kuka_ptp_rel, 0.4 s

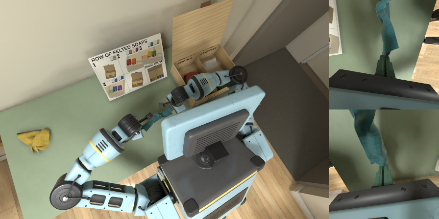R joints 133 26 -91 114 99 -90 -5, 427 -63 926, 3 -1 -100, 100 7 3, 2. L joints 151 52 -95 128 -67 85 158, 396 181 1009, 9 -13 -99, -99 13 -10, 2. Torso joints 341. Base. Camera 225 214 1868, 22 -23 -95, -48 -87 10

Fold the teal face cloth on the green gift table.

R: PTP_REL {A1 2.83, A2 -1.31, A3 2.49, A4 0.68, A5 2.36, A6 -1.75, A7 3.82}
R: GRIP(3.7)
L: PTP_REL {A1 3.71, A2 -2.23, A3 7.62, A4 -6.27, A5 6.41, A6 3.40, A7 -3.01}
L: GRIP(3.5)
